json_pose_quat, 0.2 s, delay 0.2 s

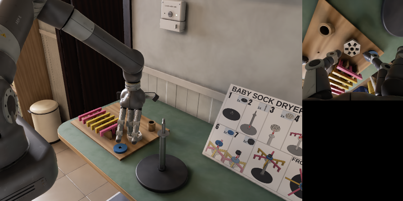R 580 148 914, -2 -1 -100, -82 -58 2, 67, tips 0 -46 176, 30 125 157, 0 44 178, -30 125 157. Base. Camera -2 -524 1497, 63 62 -46, 70 -71 1
{"arm": {"position": [0.580, 0.148, 0.914], "rotation": [0.011, 0.888, -0.460, -0.005], "gripper": 0.067, "thumb": [0.000, -0.046, 0.176], "index": [0.030, 0.125, 0.157], "middle": [0.000, 0.044, 0.178], "ring": [-0.030, 0.125, 0.157]}, "base": [0.000, 0.000, 0.000]}

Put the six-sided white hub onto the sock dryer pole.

{"arm": {"position": [0.581, 0.147, 0.878], "rotation": [0.012, 0.888, -0.460, -0.006], "gripper": 0.068, "thumb": [0.000, -0.047, 0.176]}}
